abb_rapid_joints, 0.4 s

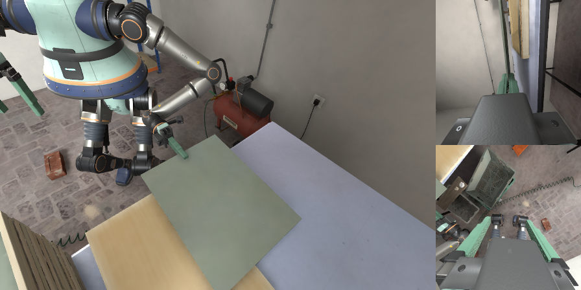R joints 104 3 -81 80 -78 102 -101, 409 39 244, 0 0 -100, 0 -100 0, 80. L joints -5 61 -50 122 -55 -98 20, 371 426 55, 74 68 -1, -2 1 -100, 2. Torso joints 256. Camera 781 528 594, -66 0 -75, -6 100 6
T_ROB_R: MoveAbsJ [104.2,3.5,-80.9,79.7,-77.5,102.1,-101.3], vmax, fine, tool0;
T_ROB_R: g_MoveTo 80.0;
T_ROB_L: MoveAbsJ [-4.7,60.6,-50.1,121.5,-54.6,-98.2,19.9], vmax, fine, tool0;
T_ROB_L: g_MoveTo 2.5;
Set_torso [256.1];

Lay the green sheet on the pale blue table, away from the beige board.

T_ROB_R: MoveAbsJ [104.2,3.5,-80.9,79.8,-77.5,102.1,-101.3], vmax, fine, tool0;
T_ROB_L: MoveAbsJ [-20.0,77.1,-49.6,123.4,-53.9,-103.1,40.2], vmax, fine, tool0;
T_ROB_L: g_MoveTo 0.0;
